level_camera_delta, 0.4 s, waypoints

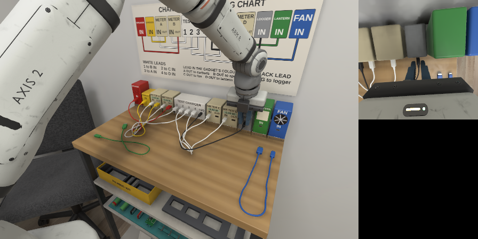R 210 335 555, 13 96 23, 86 0 -50, 13. Base. Camera 398, -2 50 87, 100 5 0

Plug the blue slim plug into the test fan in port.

R511482469500501500517 B500500500
